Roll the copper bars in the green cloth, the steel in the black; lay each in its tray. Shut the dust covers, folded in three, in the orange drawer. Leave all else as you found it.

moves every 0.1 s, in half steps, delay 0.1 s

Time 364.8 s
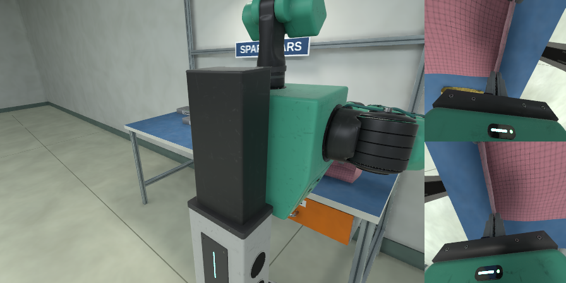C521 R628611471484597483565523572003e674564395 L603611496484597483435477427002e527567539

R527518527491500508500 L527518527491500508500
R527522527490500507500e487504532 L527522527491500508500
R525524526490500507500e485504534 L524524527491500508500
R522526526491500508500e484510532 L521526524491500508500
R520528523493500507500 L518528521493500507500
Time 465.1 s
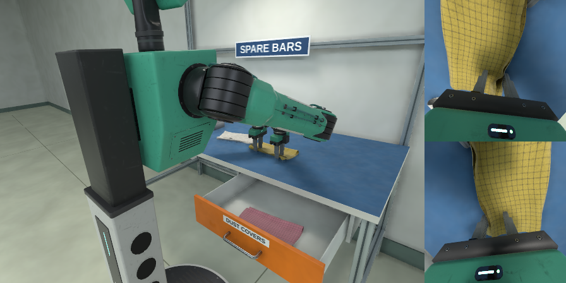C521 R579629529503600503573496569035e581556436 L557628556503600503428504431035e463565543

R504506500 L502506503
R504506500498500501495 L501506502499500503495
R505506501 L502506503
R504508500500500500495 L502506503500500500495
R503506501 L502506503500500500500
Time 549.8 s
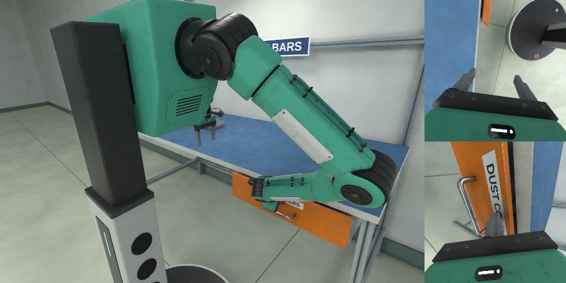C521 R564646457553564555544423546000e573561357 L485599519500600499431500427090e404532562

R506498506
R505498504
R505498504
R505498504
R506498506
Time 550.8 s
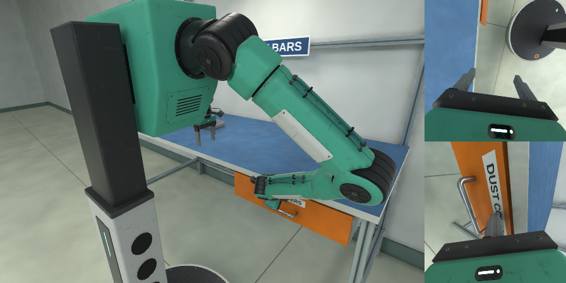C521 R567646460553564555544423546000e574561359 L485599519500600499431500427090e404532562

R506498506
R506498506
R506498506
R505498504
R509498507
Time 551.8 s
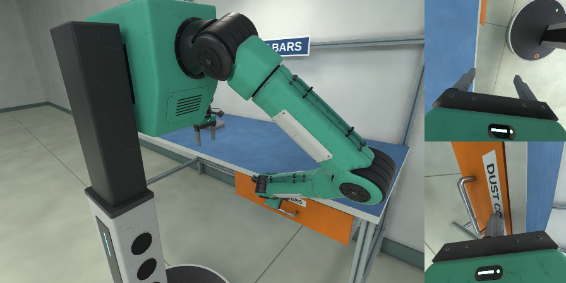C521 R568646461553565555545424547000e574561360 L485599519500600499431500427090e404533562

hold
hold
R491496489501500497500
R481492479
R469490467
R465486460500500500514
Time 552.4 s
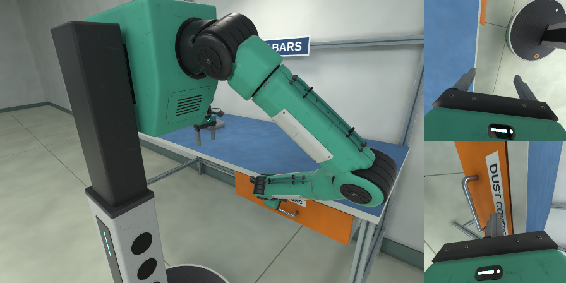C521 R565644457553564555544423547000e573561357 L485599519500600499431500427090e404532562

R465480456498500501508
R465474456498500504527
R470464457492500507500e513472474
R474456460488500512539e521464476
R478454462488500512500e520462474
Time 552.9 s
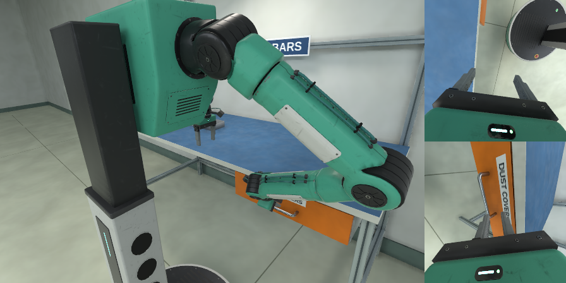C521 R556636445550570552548429551045e575555348 L485599519500600499431500427090e404532562

R482452462488500512515e518462475
R488448468486500515500
R495446473482500517512
R501444478479500519500
R504444484479500519511
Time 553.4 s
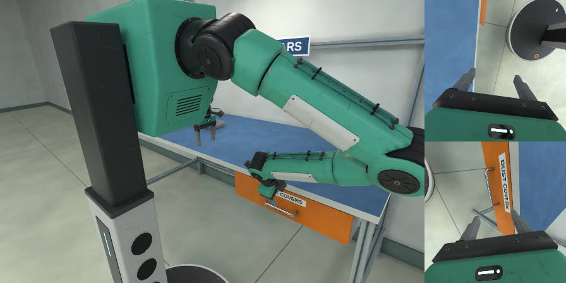C521 R554622437538584539557445561072e581542343 L485599519500600500431500427090e404532562

R505446485481502518500
R505450485482502517507
R504458486486500515500
R501466490490500511500
R500482493494500506500
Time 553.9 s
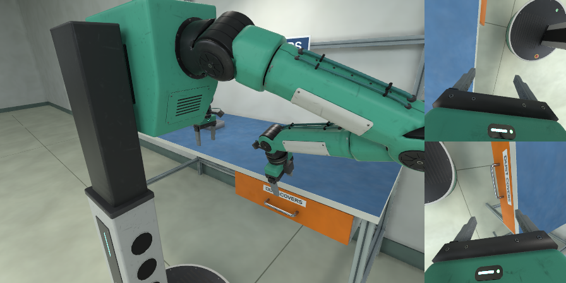C521 R556610433525593526564464568090e586532341 L485599519500600500431500427090e404532562

R499494498
hold
hold
hold
hold
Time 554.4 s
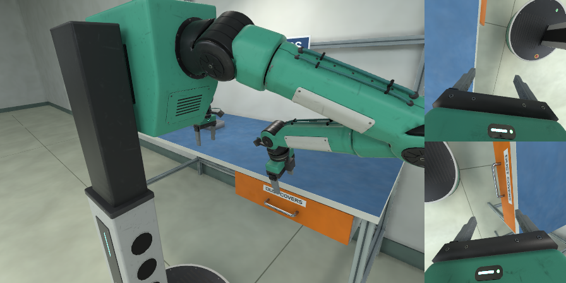C521 R556609433524594525565465568090e587532341 L485599519500600499431500427090e404532562

hold
hold
hold
hold
hold
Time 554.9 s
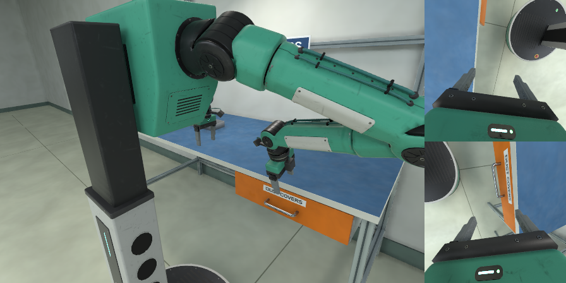C521 R556609433524594525565465568090e587532341 L485599519500600499431500427090e404532562

done
